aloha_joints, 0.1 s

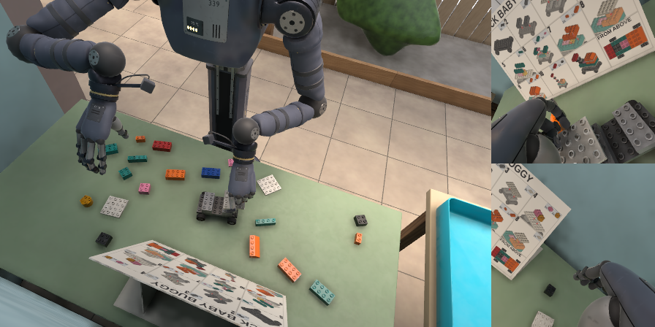R joints 59 40 -67 129 36 -97 73, 470 -117 270, 0 0 -100, 100 0 0, 96, tips 15 -12 123, 21 106 124, 4 106 125, -13 107 122, -28 104 102. L joints -9 22 -24 125 -11 -81 45, 399 189 84, 0 1 -100, -97 -24 0, 36, tips 15 -12 112, 15 -81 112, 6 -45 63, -10 -43 56, -22 -42 51. Torso joints 756. Base. Camera 831 290 883, -58 -11 -81, -29 96 8
[-0.165, 0.378, -0.422, 2.190, -0.187, -1.406, 0.785, 0.37, 0.015, -0.012, 0.112, 0.015, -0.081, 0.112, 0.006, -0.045, 0.063, -0.010, -0.043, 0.056, -0.022, -0.042, 0.051, 1.030, 0.706, -1.165, 2.245, 0.626, -1.695, 1.282, 1.00, 0.015, -0.012, 0.123, 0.021, 0.106, 0.124, 0.004, 0.106, 0.125, -0.013, 0.107, 0.122, -0.028, 0.104, 0.102, 0.756, 0.000, 0.000, 0.000]

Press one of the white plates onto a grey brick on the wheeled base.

[-0.144, 0.363, -0.459, 2.159, -0.183, -1.388, 0.760, 0.21, 0.016, -0.026, 0.110, 0.017, -0.067, 0.108, 0.006, -0.045, 0.064, -0.011, -0.043, 0.056, -0.021, -0.042, 0.050, 1.030, 0.705, -1.166, 2.245, 0.626, -1.696, 1.283, 1.00, 0.015, -0.012, 0.123, 0.021, 0.106, 0.124, 0.004, 0.106, 0.125, -0.013, 0.107, 0.122, -0.028, 0.104, 0.102, 0.756, 0.000, 0.000, 0.000]
